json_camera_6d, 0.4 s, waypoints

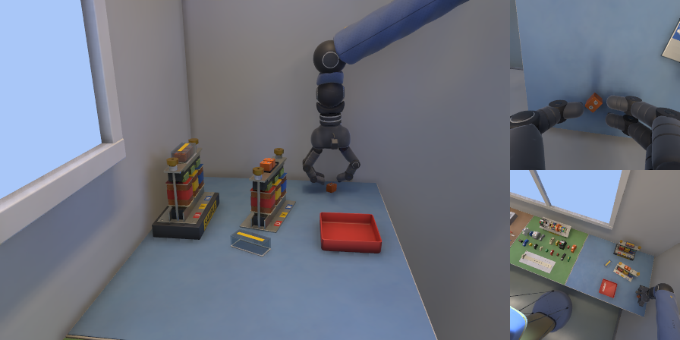R 226 32 1202, 8 92 38, -99 4 11, 33, tips 0 -28 159, 15 27 160, -15 28 161. Base. Camera 1322, -1 -94 -34
{"arm": {"position": [0.226, 0.032, 1.202], "rotation": [-0.091, 0.385, -0.918, -0.993, 0.036, 0.114], "gripper": 0.033, "thumb": [0.000, -0.028, 0.159], "index": [0.015, 0.027, 0.160], "middle": [-0.015, 0.028, 0.161]}, "base": [0.000, 0.000, 0.000]}

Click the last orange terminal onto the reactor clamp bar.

{"arm": {"position": [0.228, 0.028, 1.211], "rotation": [0.306, 0.322, -0.896, -0.952, 0.133, -0.278], "gripper": 0.033, "thumb": [0.000, -0.028, 0.159], "index": [0.015, 0.027, 0.160], "middle": [-0.015, 0.028, 0.160]}, "base": [0.000, 0.000, 0.000]}
